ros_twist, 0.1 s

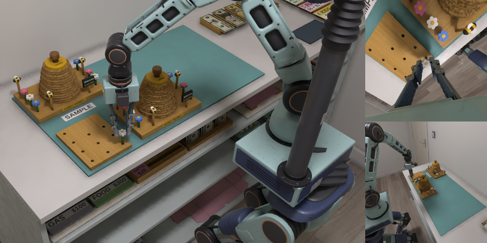R 391 334 84, 0 1 -100, -50 -87 -1, 22. Base. Camera -430 916 1021, 52 -53 -67, -68 -73 5

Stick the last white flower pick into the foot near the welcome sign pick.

twist: {linear: {x: -0.026, y: -0.070, z: 0.140}, angular: {x: 0.00, y: 0.00, z: 0.00}}
gripper: {position: 0.013}
cmd_vel: {linear: {x: 0.000, y: 0.000}, angular: {z: 0.00}}
